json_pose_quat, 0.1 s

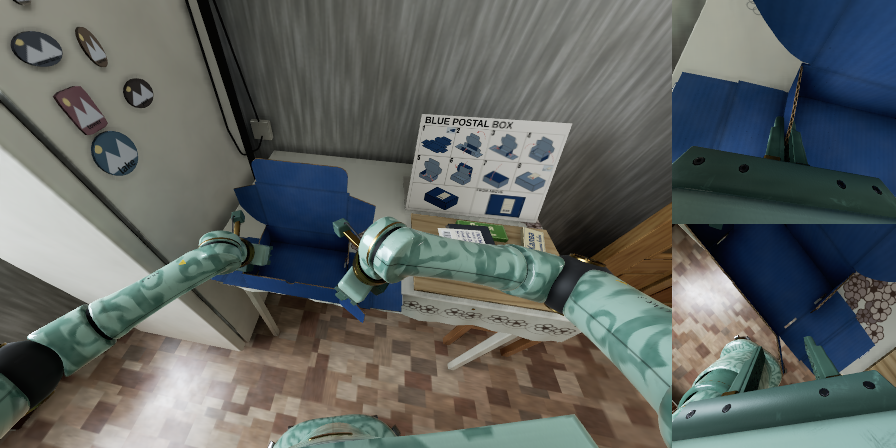R 395 -62 866, 26 21 -94, 74 -68 5, 55. L 562 163 773, 56 -16 -81, -27 -96 0, 2. Base. Head -6 49. Camera 157 -8 1336, 66 -6 -75, -10 -100 0
{"right": {"position": [0.395, -0.062, 0.866], "rotation": [0.042, -0.901, -0.401, -0.162], "gripper": 0.055}, "left": {"position": [0.562, 0.163, 0.773], "rotation": [0.041, 0.943, -0.129, 0.302], "gripper": 0.002}, "base": [0.000, 0.000, 0.000], "head": [-0.098, 0.851]}

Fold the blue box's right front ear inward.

{"right": {"position": [0.340, -0.066, 0.863], "rotation": [0.061, -0.847, -0.513, -0.124]}, "left": {"position": [0.562, 0.162, 0.768], "rotation": [0.040, 0.943, -0.128, 0.306], "gripper": 0.000}}
